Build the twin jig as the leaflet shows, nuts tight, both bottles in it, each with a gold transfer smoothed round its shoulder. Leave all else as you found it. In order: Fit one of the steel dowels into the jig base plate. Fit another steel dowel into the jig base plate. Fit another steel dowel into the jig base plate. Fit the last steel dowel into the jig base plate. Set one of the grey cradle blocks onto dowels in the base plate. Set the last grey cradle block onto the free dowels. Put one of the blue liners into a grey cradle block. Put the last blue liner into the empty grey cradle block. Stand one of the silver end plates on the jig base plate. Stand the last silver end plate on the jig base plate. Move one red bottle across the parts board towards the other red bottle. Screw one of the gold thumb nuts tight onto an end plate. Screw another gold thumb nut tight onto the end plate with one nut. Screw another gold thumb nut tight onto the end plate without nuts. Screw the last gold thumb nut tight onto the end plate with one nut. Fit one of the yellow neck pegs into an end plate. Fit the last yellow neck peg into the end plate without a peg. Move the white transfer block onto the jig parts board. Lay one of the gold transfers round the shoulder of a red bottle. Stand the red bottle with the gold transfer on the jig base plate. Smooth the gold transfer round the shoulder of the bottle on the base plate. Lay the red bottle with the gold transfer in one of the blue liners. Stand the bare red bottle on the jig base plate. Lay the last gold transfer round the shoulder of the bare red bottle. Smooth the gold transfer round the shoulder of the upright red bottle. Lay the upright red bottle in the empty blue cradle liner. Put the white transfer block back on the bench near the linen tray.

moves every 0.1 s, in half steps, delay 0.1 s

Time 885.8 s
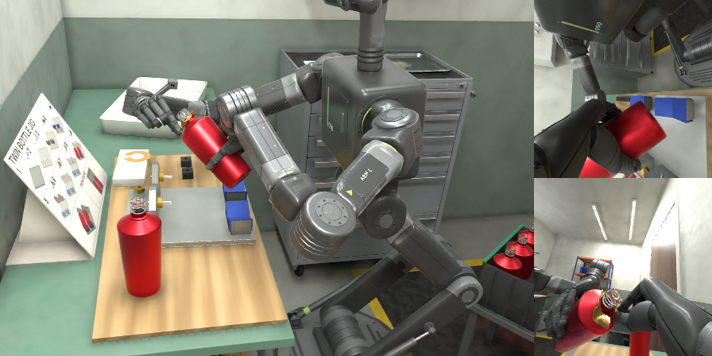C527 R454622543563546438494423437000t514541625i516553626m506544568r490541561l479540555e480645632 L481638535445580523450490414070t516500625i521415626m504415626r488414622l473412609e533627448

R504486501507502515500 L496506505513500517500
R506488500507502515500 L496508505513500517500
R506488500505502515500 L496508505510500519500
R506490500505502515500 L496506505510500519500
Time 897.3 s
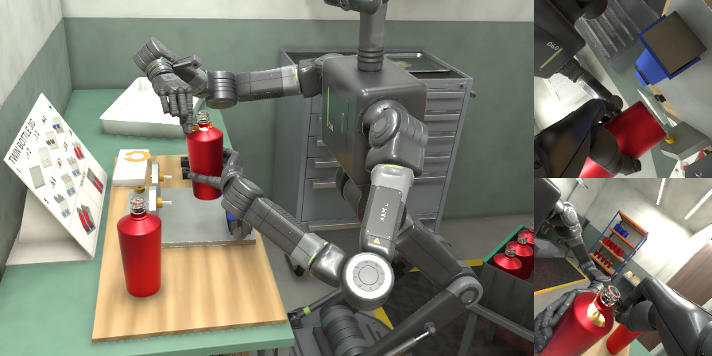C527 R461618536523587455540450423000t514541625i516553626m506544568r490541561l479540555e474627631 L471648543418509557443498418070t516500624i521416626m505415626r488414622l473412609e557658453

R501498509500514500500 L500498500498482499500
R501498509500514500500 L502498501500482500500
R503496510500514500500 L500496500500482500500
R504496508500512500500e502498524 L499498502500484500500
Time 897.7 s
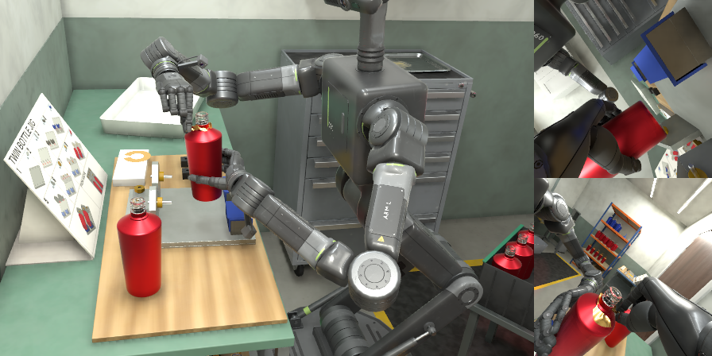C527 R461618538518587454532450419000t514541625i516553626m506544568r490541561l479540555e475628636 L471649542411510545455498411070t516500624i521416626m505415626r488414622l473412609e559656450

R502496505500510500500 L500496500499486502500
R502498505499506502500
L502494501500496500500
hold
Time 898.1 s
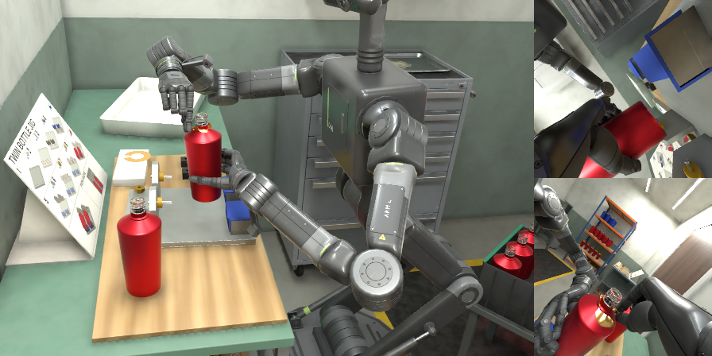C527 R461618539516587453528450418000t514541625i516553626m506544568r490541561l479540555e475627639 L470649542408509539461498408070t516500624i521416626m505415626r488414622l473412609e559654449

hold
hold
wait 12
R502496501
R502494501t501502499i500498499m500500502r500500501l500500501
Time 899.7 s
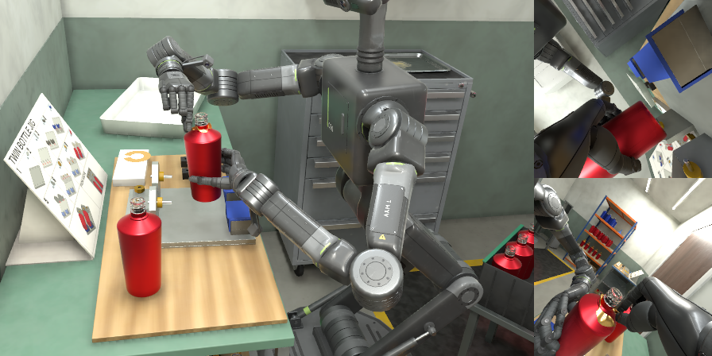C527 R461618538516587453528450418000t514541625i516553626m506544568r490541561l479540555e475627639 L470649542408509539461498408070t516500624i521416626m505415626r488414622l473412609e559654449

R503494499t501497499i499503499m500500505r500499503l500499503
R503494499t501494499i499506499m500500506r500499505
Rt501494500i499506500r500499503l501499503
Rr500500502l500500502
